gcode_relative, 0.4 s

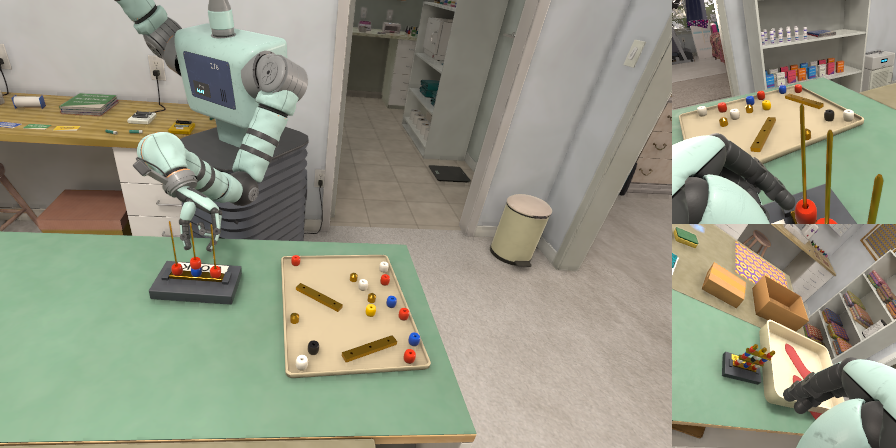R 406 4 474, 0 0 -100, 100 0 0, 81, tips 13 -10 103, 18 89 104, 3 90 105. L 501 411 85, 54 36 -76, 56 -83 0, 16, tips 13 -20 105, 13 -60 105, 6 -36 61. Base. Camera 882 936 536, -73 -44 -53, -56 82 9

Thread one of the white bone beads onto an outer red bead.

T1 G91 G1 X-0.4 Y-0.3 Z0.1
T2 G91 G1 X-59.7 Y42.4 Z10.1 A0.2 B0.1 C1.4 S17.5
T2 M100 (middle) 0.0 0.1 1.2
